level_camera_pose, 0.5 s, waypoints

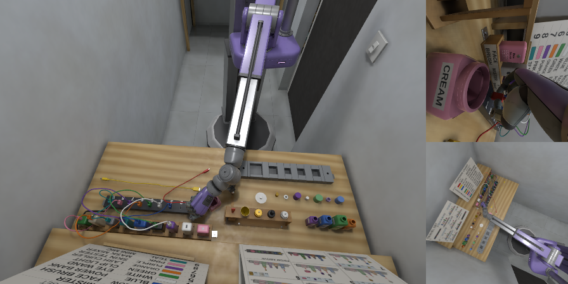R -114 850 245, -74 65 16, -22 -1 -97, 0, tips 14 36 103, 19 61 104, 7 32 70, -8 29 63, -17 31 56. Base. Camera 891, -2 83 55, 100 2 0
R471713311426565516478499403000t500500500i500500500m500500500r500500500l500500500 B500500500

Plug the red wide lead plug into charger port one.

R471715312427566518476501403000t506521486i505478484r500500499l501500500
